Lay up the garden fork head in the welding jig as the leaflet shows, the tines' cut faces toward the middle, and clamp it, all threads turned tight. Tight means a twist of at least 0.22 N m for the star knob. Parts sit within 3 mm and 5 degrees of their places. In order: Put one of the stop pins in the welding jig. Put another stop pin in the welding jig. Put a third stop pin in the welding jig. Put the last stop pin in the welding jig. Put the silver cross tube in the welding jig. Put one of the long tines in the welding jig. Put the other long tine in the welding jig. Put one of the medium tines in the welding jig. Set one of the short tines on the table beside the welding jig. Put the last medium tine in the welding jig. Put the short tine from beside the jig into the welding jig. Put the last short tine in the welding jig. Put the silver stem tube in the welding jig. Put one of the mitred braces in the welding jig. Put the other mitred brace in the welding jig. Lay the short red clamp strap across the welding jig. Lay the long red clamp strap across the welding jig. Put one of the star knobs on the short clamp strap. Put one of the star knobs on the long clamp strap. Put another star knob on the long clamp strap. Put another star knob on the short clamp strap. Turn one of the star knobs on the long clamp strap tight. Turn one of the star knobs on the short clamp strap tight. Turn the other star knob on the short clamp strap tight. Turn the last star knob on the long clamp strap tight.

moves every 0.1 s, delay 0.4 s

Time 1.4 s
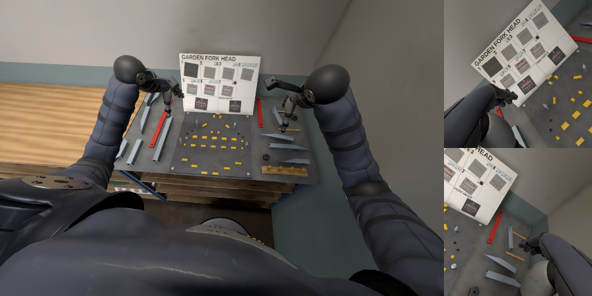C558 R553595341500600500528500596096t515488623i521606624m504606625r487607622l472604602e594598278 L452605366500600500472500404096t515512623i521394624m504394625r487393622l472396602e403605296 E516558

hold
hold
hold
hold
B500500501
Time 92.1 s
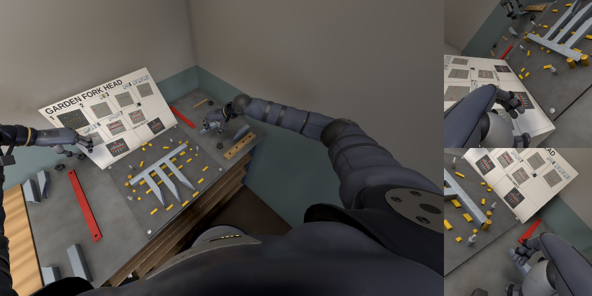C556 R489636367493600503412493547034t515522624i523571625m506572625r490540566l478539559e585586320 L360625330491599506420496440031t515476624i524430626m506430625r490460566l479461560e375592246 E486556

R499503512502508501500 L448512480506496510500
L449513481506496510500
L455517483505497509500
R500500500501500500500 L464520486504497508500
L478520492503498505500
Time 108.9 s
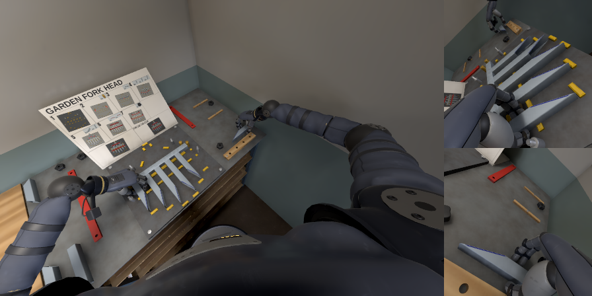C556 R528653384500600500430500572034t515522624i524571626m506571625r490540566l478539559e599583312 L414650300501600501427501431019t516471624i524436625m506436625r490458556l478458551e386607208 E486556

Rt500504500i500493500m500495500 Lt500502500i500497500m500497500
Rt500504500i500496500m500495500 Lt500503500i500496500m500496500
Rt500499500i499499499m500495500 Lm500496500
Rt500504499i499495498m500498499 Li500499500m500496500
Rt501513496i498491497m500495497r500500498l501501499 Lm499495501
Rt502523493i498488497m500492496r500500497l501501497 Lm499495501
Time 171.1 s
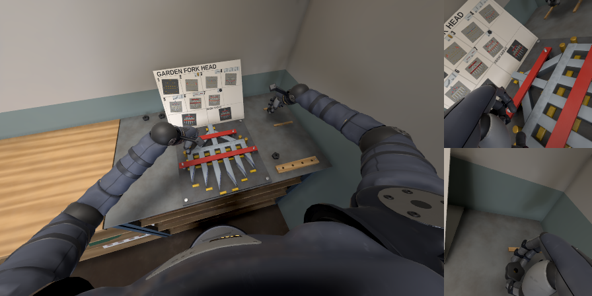C556 R566639407475597506521499598025t515527624i524567626m506567625r490541557l479541553e606581308 L468634343501600498473499404020t516478606i517429608m506457574r490460566l479461559e405610267 E486556

R444491468500466501500 L468495507501518499500
R447496470499467501500 L482498503501510500500
R452503472499470501500 L493499501500504500500
R464510479500478501500 L499500500
R480515489500488500500
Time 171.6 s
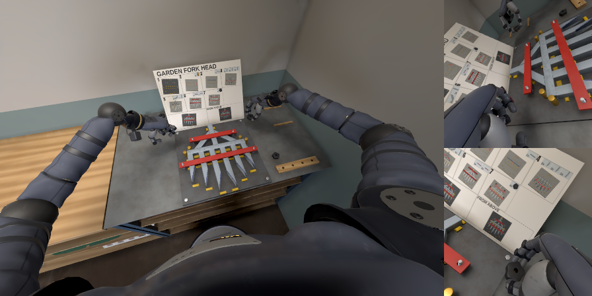C556 R536634389477597490459500591025t515527624i524567626m506567625r490542556l478542551e606579308 L438630349500600499423500436020t516478606i517429608m506457574r490460566l479461559e387595265 E486556

R493514495
hold
R500501500500500501500
hold
hold
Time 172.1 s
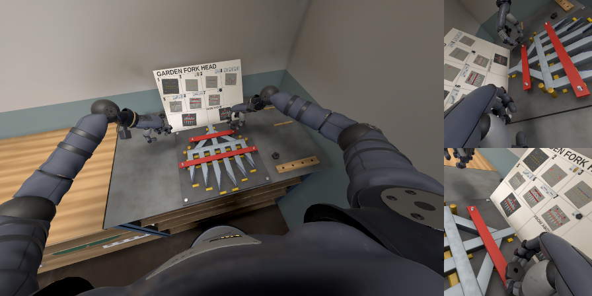C556 R514637375484597480422500563025t515527624i524567626m506567625r490542556l478542551e596584314 L433629350501600500417500444020t516478606i517429608m506457574r490460566l479461559e387593266 E486556

hold
L500500500
L500501500
hold
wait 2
R500501500
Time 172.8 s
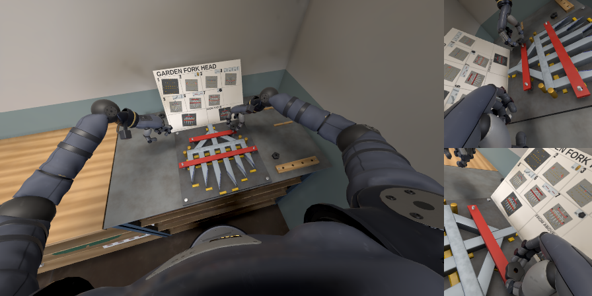C556 R514638375483597480422500563025t515527624i524567626m506567625r490542556l478542551e596585314 L433629350500600500417500444020t516478606i517429608m506457574r490460566l479461559e386593266 E486556

R500502500500500499500
R500504500
R500504500e500498501
R500504500
R500503500
R500503499
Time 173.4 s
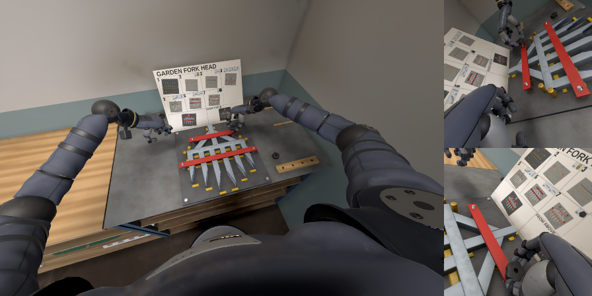C556 R514639376484597480422500563025t515527624i524567626m506567625r490542556l478542551e595585314 L433630350500600500417500444020t516478606i517429608m506457574r490460566l479461559e386593266 E486556

R500503500t502527491r500501500
R500502500
hold
hold
R501502499500512500500
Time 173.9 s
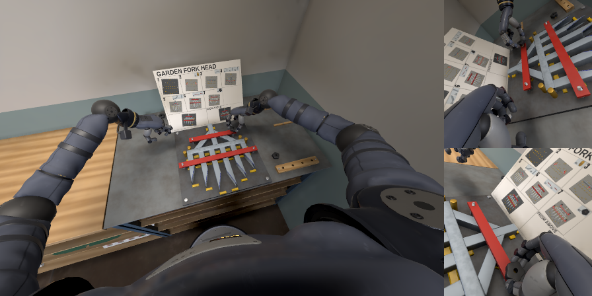C556 R514641376484597480422500563025t516526624i524567626m505566625r490542556l478542551e595585314 L433630350500600500417500444020t516478606i517429608m506457574r490460566l479461559e386593266 E486556

R501502499500524500500
R501502498499531500500e508512487
R501502497499535500500e500529481
R500502497500538500500e490541478
R501503497500545499500e479543480
R501502497500551500500
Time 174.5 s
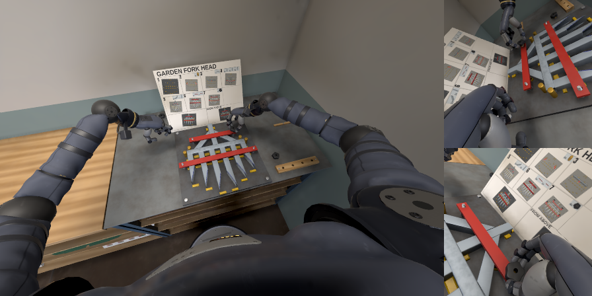C556 R514641376482597483431500572025t515526624i524566626m505566625r490543556l478542551e598585312 L433630350500600500417500444020t516478606i517429608m506457574r490460566l479461559e387593266 E486556

R500502497500556500500
R500502497500558499500
R500500497500543499500
R500498498500521499500
R501497499500507500500
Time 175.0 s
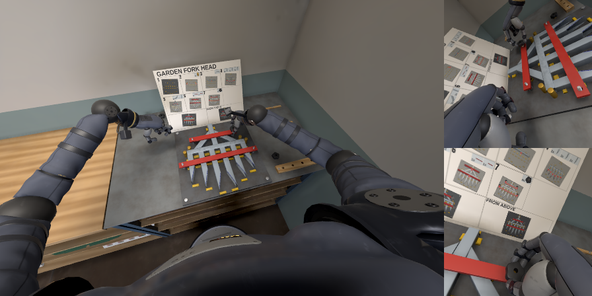C556 R514641375474597502507500600025t515526624i524566626m505566625r490543556l478542551e591604303 L433630350500600500417500444020t516478606i517429608m506457574r490460566l479461559e386593266 E486556

R501497499500502500500
hold
hold
Rt502519495i498490497m500492497
R501496499t500504499i500498499m500498499
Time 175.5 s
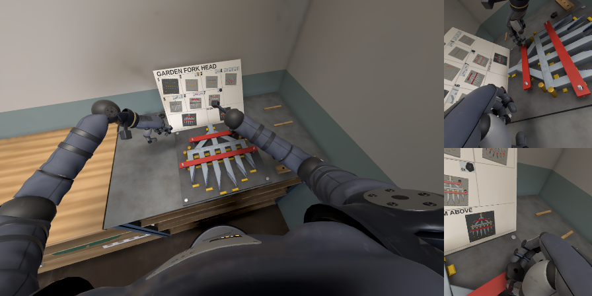C556 R514641375480597516563500577025t515526624i524566626m506566625r490543556l478542551e574612303 L433630350500600500417500444020t516478606i517429608m506457574r490460566l479461559e387593265 E486556

Rt500499500i500501500m500501500
R501494499t500498500i500502500m500502500
R501490499t500497500i500503500m500503500
R500486499500499500500t500495500i500505500m500505500r500500501l500500501
R495481499499493499500i499505500r500498503l500499504e503492509
R490477498498486498500r500497504l500499503e505488511
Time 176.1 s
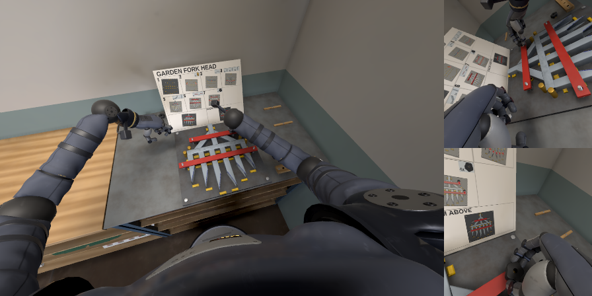C556 R514641374480597516564500577028t515525625i525568626m506568625r490543556l478542551e573612303 L433630350500600500417500444020t516478606i517429608m506457574r490460566l479461559e387593265 E486556

R485482495498478496500t500499500i499501500m501501500r500497504l501498505e506489510
R479490493498471495500m501501500r500499506l500500503e507490508
R477496492498468495500l500500503e507490507
R477498492498468495500t500501500l500500502
R477500492499468494500r500500502
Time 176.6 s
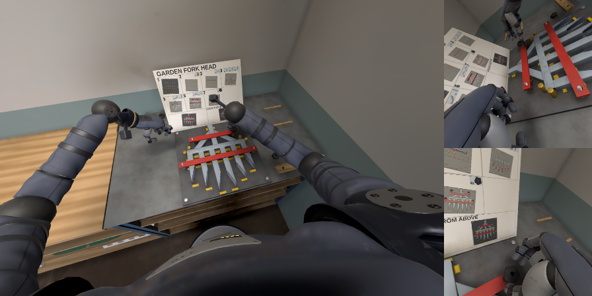C556 R512632374480597513555500583039t515519625i524574626m506573625r490541559l478541554e574609307 L433630350500600500417500444020t516478606i517429608m506457574r490460566l479461559e387593266 E486556

R477501493500468494500r500500501
R477500492501468494500l501500501
R477500491502468495500
R479500492502471496500
R482500493502475497500l500499501
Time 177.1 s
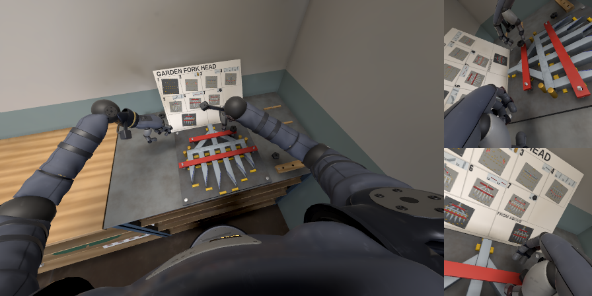C556 R500629369488599500500500600039t515520625i523574626m507574625r490540565l478540558e577603311 L433630350500600500417500444020t516478606i517429608m506457574r490460566l479461559e386593266 E486556

R486501494501481498500
R491500497501488498500
hold
R499500499500499500500
hold
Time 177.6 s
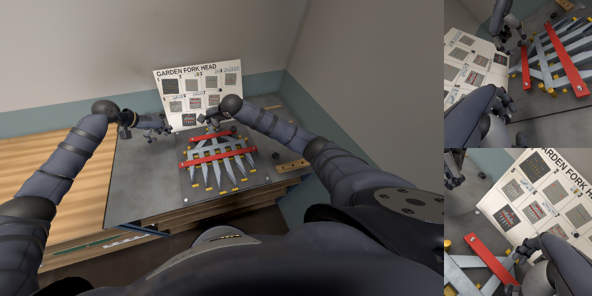C556 R489629365498600499446500584039t515520625i523574626m507574625r490540566l479540559e576599315 L433630350500600500417500444020t516478606i517429608m506457574r490460566l479461559e387593266 E486556

R501500500
hold
hold
B500500496
B500500484
B500500467
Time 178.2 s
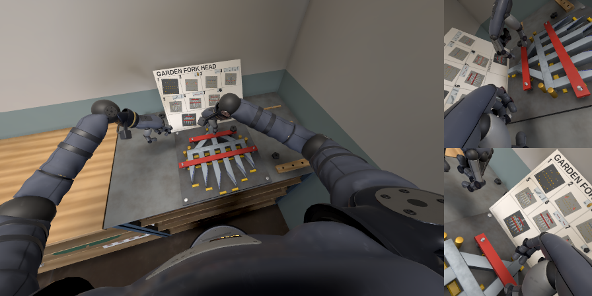C556 R486629364500600500437500578039t515520625i523574626m507574625r490540566l479539560e575598316 L433630350500600500417500444020t516478606i517429608m506457574r490460566l479461559e386593266 E486556

R502500500 L502500501 B500500452
R503500501 B500500441
L503499501500501501500 B500500434
R501500500 B500500433
B500500438
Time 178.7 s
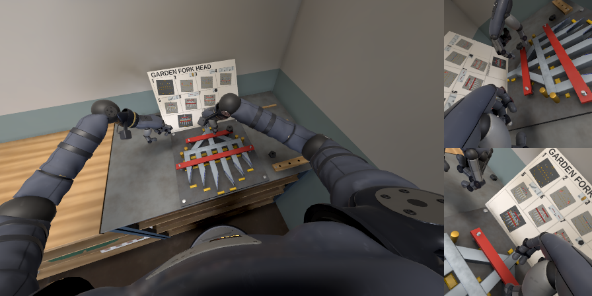C556 R487629364500600500437500578039t515520625i523574626m507574625r490540566l479539560e576598316 L433630350501600500417500444020t516478606i517429608m506457574r490460566l479461559e387593266 E486556

B500500447
B500500460
L498500499 B500500475
R498499499
R497499499 L497500499
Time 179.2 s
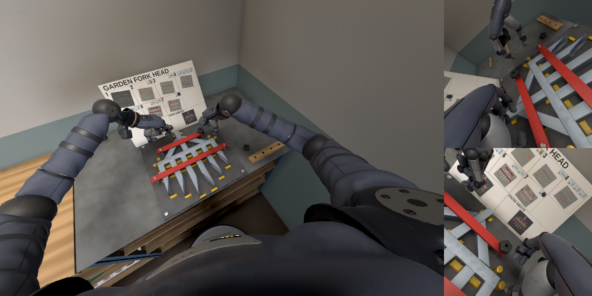C556 R487630364500600500437500578039t515520625i523574626m507574625r490540566l479539560e575598316 L433630351500600500417500444020t516478606i517429608m506457574r490460566l479461559e387593266 E486556

L498500499
hold
L501500500500499500500
hold
hold
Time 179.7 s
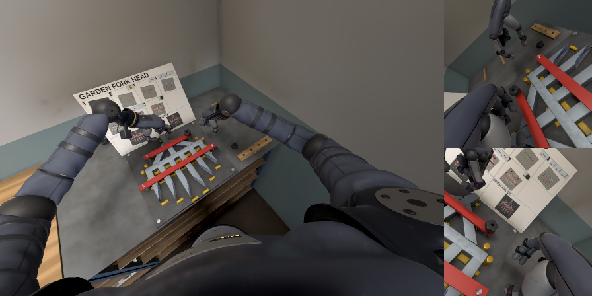C556 R486629364500600500437500578039t515520625i523574626m507574625r490540566l479539560e575598316 L433630350500600500417500444020t516478606i517429608m506457574r490460566l479461559e387593266 E486556

hold
Li500499501
Lt501503506i500495508m500500507
Lt502513515i501483516m499494526
Lt502524517i504473515m498469545
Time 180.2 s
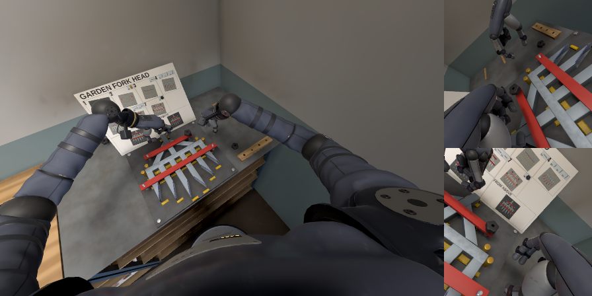C556 R486629364500600500437500578039t515520625i523574626m507574625r490540566l479539560e575598316 L433630350500600500417500444020t516478606i517429608m506457574r490460566l479461559e386593266 E486556

Lt499528510i505474507m501445541
Lt498521502i504490502m504446524
Lt497511499i503498500m500465505
Li502498499m500485500
Li501497499
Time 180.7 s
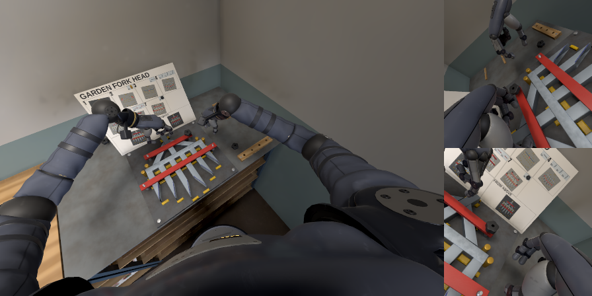C556 R486629364500600500437500578039t515520625i523574626m507574625r490540566l479539560e575598316 L433630350500600500417500444046t518491621i519408623m505452601r490460566l479461559e386593266 E486556

hold
Le505507500
Le512515500
Le516518500
Le517518500
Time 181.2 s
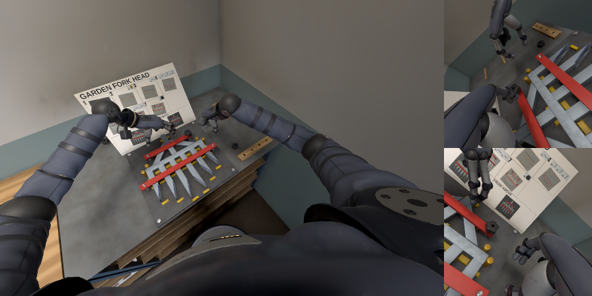C556 R486629364500600500437500578039t515520625i523574626m507574625r490540566l479539560e575598316 L433630350500600500417500444096t515512623i523395624m507394625r490460566l479461559e387593266 E486556

Le518518501
Le514513501
hold
hold
R506501498500501500500t500498500i500502500m500502500 L499491499t500496501i500508501m500504500
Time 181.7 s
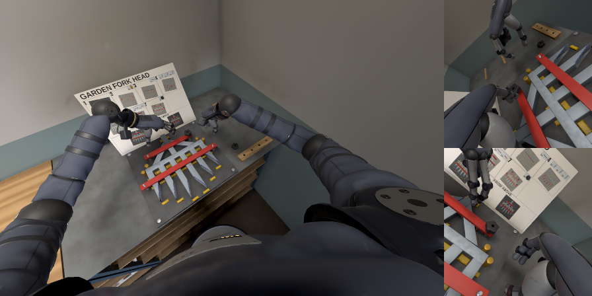C556 R486629364500600500437500578039t515520625i523574626m507574625r490540566l479539560e575598316 L433630350500600500417500444096t515512623i524394624m507394625r490460566l479461559e393601266 E486556

R514503496500503500500 L495482496500498501500t500489501i500516501m500512500
R524505494500506500500 L484475487500493501500t500486501i500515501m500512500
R533507492500508500500 L472473477500489500500t500487500i500512500m500512500
R540511489500510500500 L461477468500485499500t500488500i500512500m500512500
R544514488500511500500 L454484463500482500500t500487500i500512500m500512500
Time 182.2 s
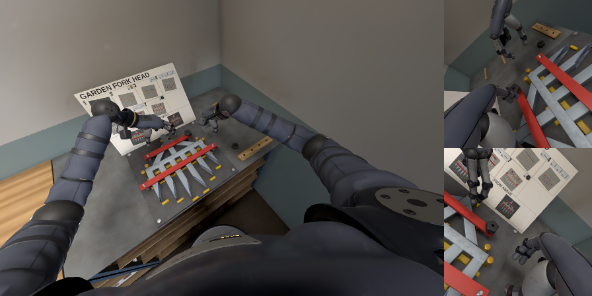C556 R487630364500600500438500578040t515520625i523575626m507574625r490540566l479539560e576598315 L433628350500600500417500444096t515511623i524396625m507394625r490460566l479461559e396603266 E486556

R540518490500510500500 L452490460500481500500t500487500i500510500m500512500
R531520493500507500500 L451494460500480500500i500505500m500510500e478495446
R518518496500504500500 L450498461499480500500t500497500i500503500m500505500
R508514498500502499500 L449500463499480500500t500498500m500504500
R503508500500501499500 L447503467499478500500t500495499i500504499m500503499r500500499
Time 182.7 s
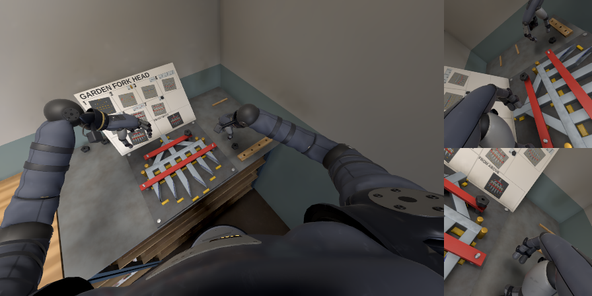C556 R506635359500600500451500587043t515518625i523576626m507576625r490540566l479539560e592600306 L416616337499600500433500426058t515491624i524419625m506415625r490460566l479461559e384601251 E486556

R501503500 L444505473499475500500t500499500i500501500m500501500r499500500e497492458
L441508485500472500500i500499500
L440513498500470500500
L443517515499470501500i500499500
L448519529499470501500r501500500
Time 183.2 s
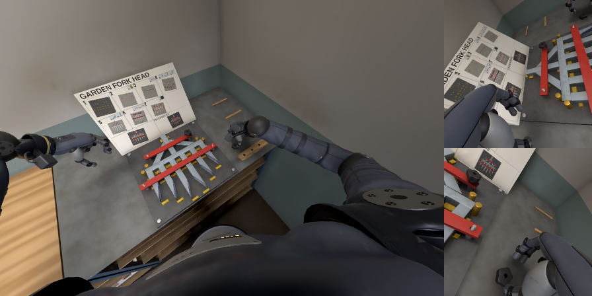C556 R515643357500600500458500591043t515518625i523576626m507576625r490540566l479539560e599600300 L391614318500600500462500407042t515482624i524425625m506425625r490460566l479461559e374595221 E486556

L454520540500471501500
L460521546500473501500
R500500500 L464522549500474501500
L467523549500475501500
L471526545500479501500
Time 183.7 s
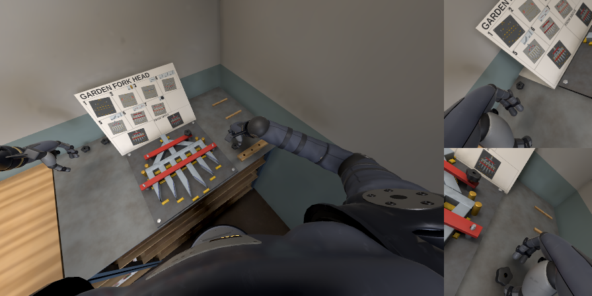C556 R516643357500600500458500591043t515518625i523576626m507576625r490540566l479539560e599601300 L359621316500600500516500401041t515481624i524425625m506425625r489460566l479461560e375596220 E486556

L477527538500483502500
L486524525500489502500
L495518514501494502500
L499510506
hold
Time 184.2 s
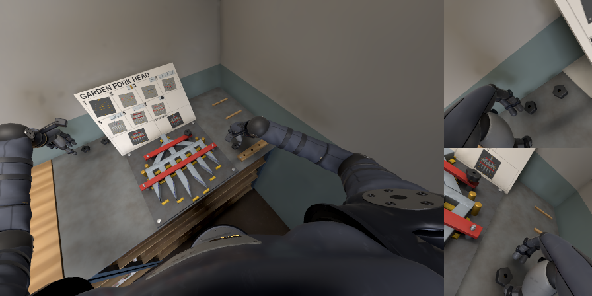C556 R515643357500600500458500591043t515518625i523576626m507576625r490540566l479539560e599601299 L336635342502600499564498423041t515481624i524425625m506425625r490460566l479461560e381598250 E486556

hold
hold
hold
hold
hold
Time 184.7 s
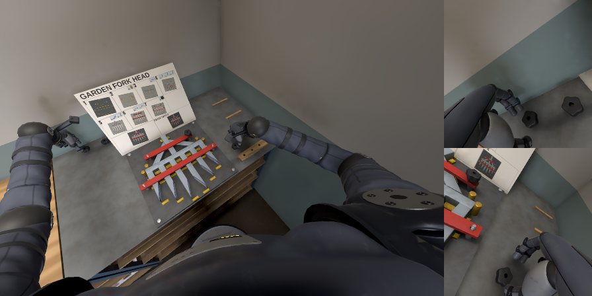C556 R515643357500600500458500591043t515518625i523576626m507576625r490540566l479539560e599601300 L332643349500600500573500431041t515481624i524425625m506425625r490460566l479461560e385597261 E486556

L501499501
hold
hold
hold
L498506500
L497512502500501500500
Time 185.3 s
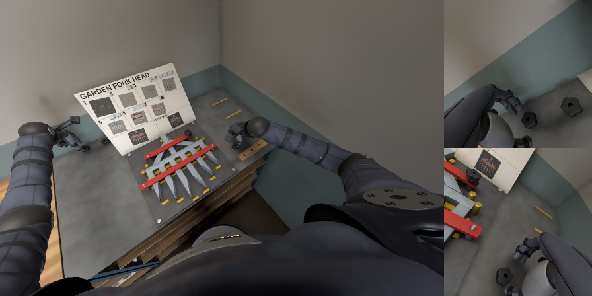C556 R515643357500600500458500591043t515518625i523576626m507576625r490540566l479539560e599601299 L332643350500600500572500431041t515481624i524425625m506425625r490460566l479461560e386597261 E486556

L495517506
L494518508500501500500
L496516506
L498512502
L499509501m500496500
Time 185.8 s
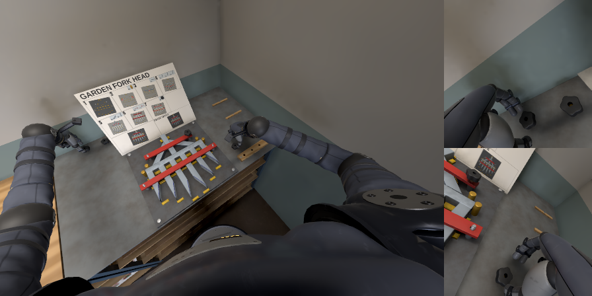C556 R515643357500600500458500591043t515518625i523576626m507576625r490540566l479539560e599601300 L331647350500600500572500430041t515481624i524425625m506425625r490460566l479461560e386597262 E486556

Lm500496500
hold
Lm500495500
Lt500496500i500504500m500502500
Lt500495500i500505500m500504500
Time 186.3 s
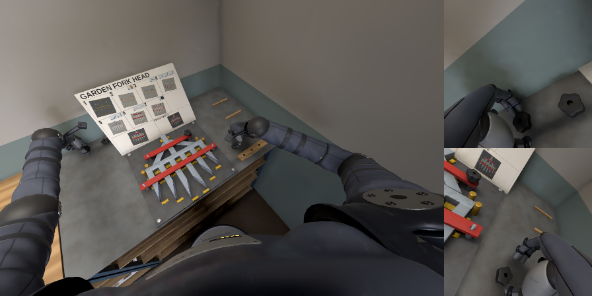C556 R515643357500600500458500591043t515518625i523576626m507576625r490540566l479539560e598601300 L330653352500600500572500430040t515481624i524425625m506428625r490460566l479461560e388595267 E486556

Lt500495500
Lt500495500i500505500m500504500
Lt500496500i500505500m500504500
Lt500501500i500505500
Lt500494498i500502499m500501499
Lt502482495i499506498m500505498r500500497l500499498
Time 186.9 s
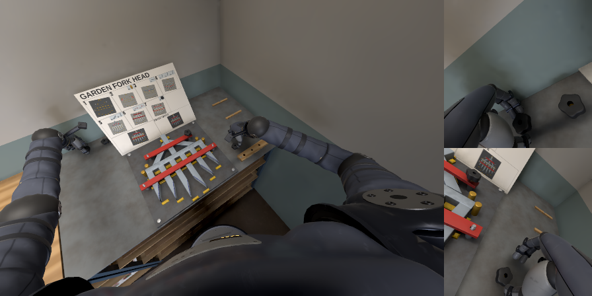C556 R515643357500600500458500591043t515518625i523576626m507576625r490540566l479539560e599601299 L330653352500600500572500430031t515477624i524430625m506432625r490460566l479461560e388595267 E486556

Lt503471491i498510497m500509496l501500497
Lt503472491i498513496m500512495r500500497l501500497
L500498500i498515496m500513495r500500497l501499497
L501491500l501500498
L502483498500501500500t502481495i499511497m500509497r500500497l500500498
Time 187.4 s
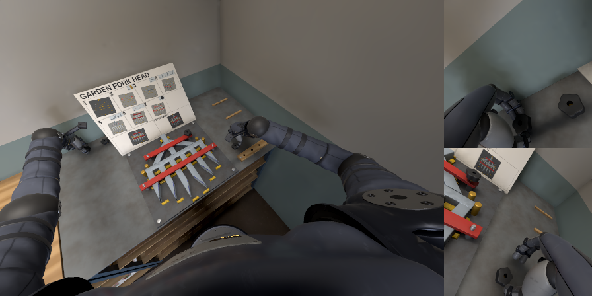C556 R515643357500600500458500591043t515518625i523576626m507576625r490540566l479539560e599601299 L330653352500600500571500430027t515475624i524432625m506434625r490460565l479461559e388594267 E486556

L511478490500505500500t502482495r499500497l500500498
L523476482500510500500t502481495l500500498
L538480476500519500500t502479494r500499497l500499498
L551486472500527500500t503476493i498512497m499510496r500499498l500499498
L556490470499531499500t503474491i498513496m499512495
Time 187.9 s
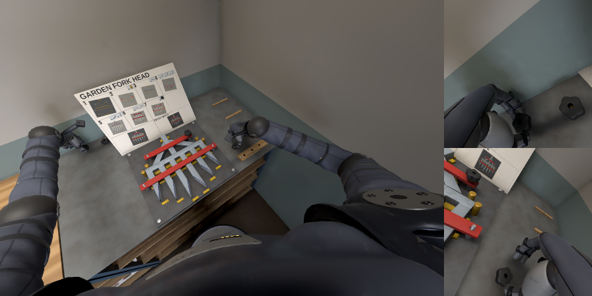C556 R515643357500600500458500591043t515518625i523576626m507576625r490540566l479539560e599601299 L330650352500600500571500430025t515474624i524432625m506434625r491460561l479461555e387595265 E486556

L557491470499532499500t503473490i498514496r500499499l500499499
L557491470500532499500
L557491470499532499500t503473491r500499499
L556491470499532499500
L556492471499532498500
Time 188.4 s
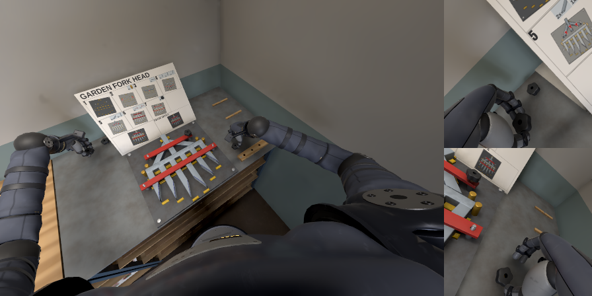C556 R515643357500600500458500591043t515518625i523576626m507576625r490540566l479539560e599601300 L352640339499600500539500408025t515474624i524432625m506434625r490459557l479459552e382604240 E486556

L557492471500532498500
L557491471500532499500
L556492470499532499500
L555495470499531499500
L552501473500529499500
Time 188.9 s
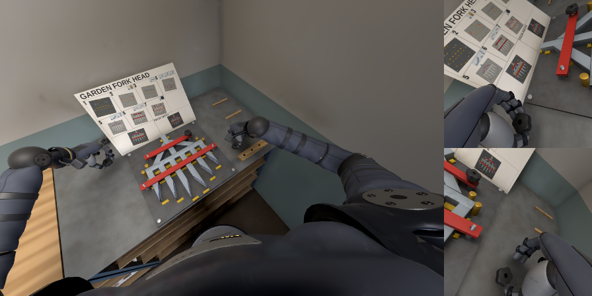C556 R515643357500600500458500591043t515518625i523576626m507576625r490540566l479539560e599601300 L383635323499600500480500402025t515473624i524432625m506434625r490458556l478459551e378601222 E486556

L544508477499525499500
L528514486499516499500
L513516494500507499500
L504511498
hold
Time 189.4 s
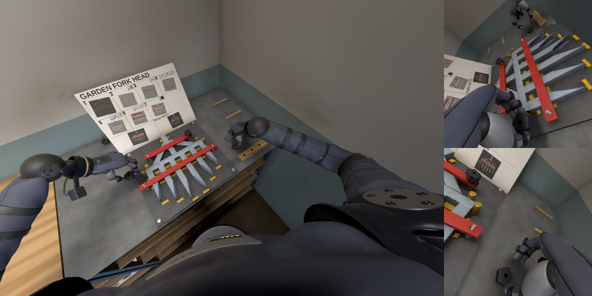C556 R515643357500600500458500591043t515518625i523576626m507576625r490540566l479539560e598601299 L413632307499600501429499429025t515473624i524432625m506434625r490458556l478459551e377598216 E486556

hold
hold
R500506500500501500500 L498501501
R500512500 L496503501500500499500
R500517499500501500500 L497503501
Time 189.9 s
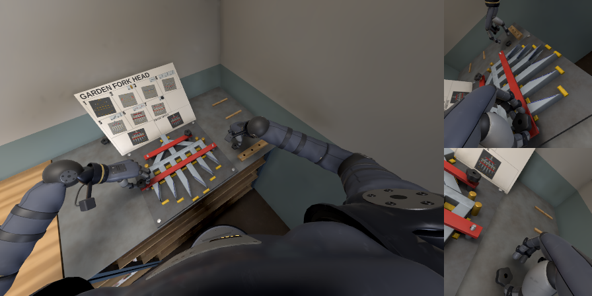C556 R515643357500600500458500591043t515518625i523576626m507576625r490540566l479539560e599601299 L421638303499600500419500441025t515473624i524432625m506434625r490458556l478459551e378601216 E486556

R500519499500502500500 L499504500
R500516499 L500504500
R501512500 L501504500
R501506500 L501503500
R500502500 L500503500
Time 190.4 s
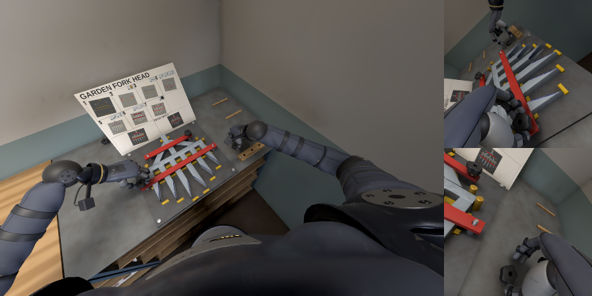C556 R516649357500600500460500591043t515518625i523576626m507576625r490540566l479539560e598602298 L420639303500600500419500441025t515473624i524432625m506434625r490458556l478459551e378601216 E486556

Lt504474490i497515495r499499499
hold
hold
L500501500500512500500
L500501500500526501500t503481495i499512497m500509497
